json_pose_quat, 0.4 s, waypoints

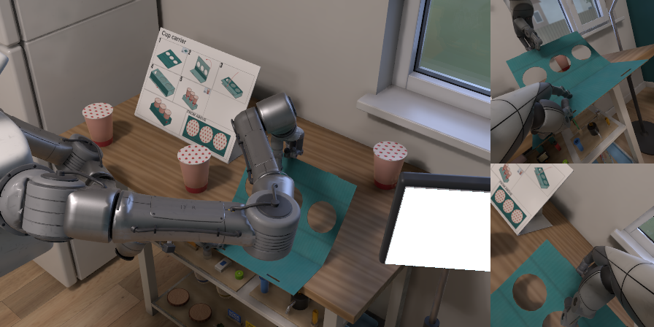R 708 -218 152, -8 -4 -100, 92 37 -9, 18, tips 16 26 122, 17 75 124, 7 47 80, -11 43 71. L 488 -205 -20, 27 -25 -93, -94 16 -31, 0, tips 28 -87 100, 32 -126 128, 5 -44 70, -11 -41 63. Base. Camera -256 -1077 1108, 56 58 -59, 72 -70 0
{"right": {"position": [0.708, -0.218, 0.152], "rotation": [0.022, -0.560, -0.827, 0.039], "gripper": 0.018, "thumb": [0.016, 0.026, 0.122], "index": [0.017, 0.075, 0.124], "middle": [0.007, 0.047, 0.080], "ring": [-0.011, 0.043, 0.071]}, "left": {"position": [0.488, -0.205, -0.020], "rotation": [0.025, -0.622, 0.761, -0.186], "gripper": 0.000, "thumb": [0.028, -0.087, 0.100], "index": [0.032, -0.126, 0.128], "middle": [0.005, -0.044, 0.070], "ring": [-0.011, -0.041, 0.063]}, "base": [0.000, 0.000, 0.000]}

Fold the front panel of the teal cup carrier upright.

{"right": {"position": [0.754, -0.212, 0.095], "rotation": [0.003, -0.561, -0.828, 0.008], "index": [0.017, 0.074, 0.123], "ring": [-0.011, 0.044, 0.071]}, "left": {"position": [0.489, -0.204, -0.037], "rotation": [0.013, -0.628, 0.763, -0.157], "thumb": [0.027, -0.082, 0.106], "index": [0.025, -0.093, 0.137], "middle": [0.006, -0.043, 0.069]}}
